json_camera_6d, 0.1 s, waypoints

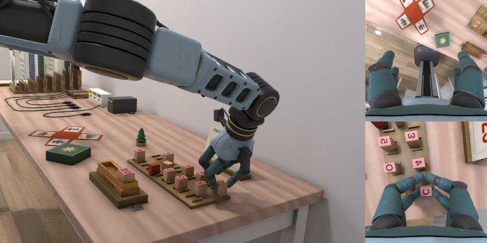R 79 123 797, -24 77 59, 90 -5 43, 1, tips 19 -10 128, 19 6 126, -19 17 131, -19 -18 130. L -359 -241 971, -6 97 24, 85 18 -50, 112, tips 19 66 131, 19 -66 131, -19 -66 131, -19 66 131. Camera 348, 6 -97 -24
{"right": {"position": [0.079, 0.123, 0.797], "rotation": [-0.360, -0.637, 0.682, 0.901, -0.049, 0.430], "gripper": 0.001, "thumb": [0.019, -0.010, 0.128], "index": [0.019, 0.006, 0.126], "middle": [-0.019, 0.017, 0.131], "ring": [-0.019, -0.018, 0.130]}, "left": {"position": [-0.359, -0.241, 0.971], "rotation": [0.528, -0.169, 0.832, 0.847, 0.179, -0.501], "gripper": 0.112, "thumb": [0.019, 0.066, 0.131], "index": [0.019, -0.066, 0.131], "middle": [-0.019, -0.066, 0.131], "ring": [-0.019, 0.066, 0.131]}}

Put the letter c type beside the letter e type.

{"right": {"position": [0.079, 0.120, 0.796], "rotation": [-0.366, -0.640, 0.675, 0.898, -0.051, 0.438], "gripper": 0.020, "thumb": [0.019, -0.018, 0.131], "index": [0.019, 0.019, 0.131], "middle": [-0.019, 0.018, 0.131], "ring": [-0.019, -0.018, 0.132]}, "left": {"position": [-0.359, -0.241, 0.971], "rotation": [0.528, -0.170, 0.832, 0.847, 0.178, -0.501], "gripper": 0.112, "thumb": [0.019, 0.066, 0.131], "index": [0.019, -0.066, 0.131], "middle": [-0.019, -0.066, 0.131], "ring": [-0.019, 0.066, 0.131]}}
